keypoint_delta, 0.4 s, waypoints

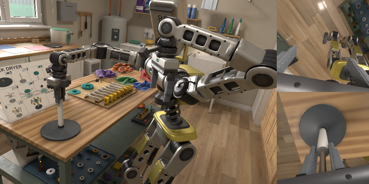R -340 450 910, 0 100 0, 38 0 92, 25. L 101 243 636, 0 100 0, -29 0 96, 110. Base. Camera 631, 4 37 93, 99 -11 0

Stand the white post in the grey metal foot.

R498500500497500535503500465 L499500500 B500500500
